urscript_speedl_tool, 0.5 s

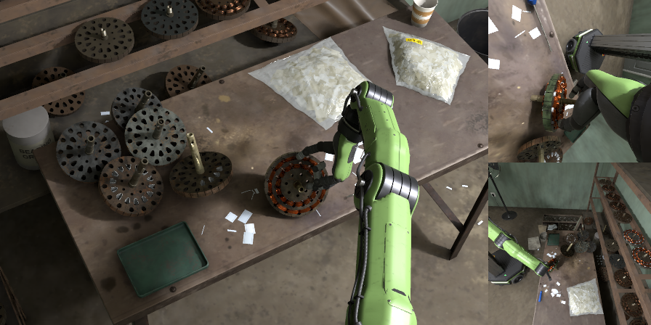R 178 1339 930, -81 58 10, 33 60 -73, 35, tips 15 12 124, 15 81 125, 6 43 74, -10 40 66. Camera 1447, 3 82 58, 100 -3 0

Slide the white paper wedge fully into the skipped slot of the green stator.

speedl(in_tool([0.016, 0.001, 0.020, 0.16, 0.02, 0.05]), a=5)
rq_move(162)
set_thumb([0.000, 0.000, 0.000])
set_index([0.000, 0.000, 0.000])
set_middle([0.000, 0.000, 0.000])
set_ring([0.000, 0.000, 0.000])
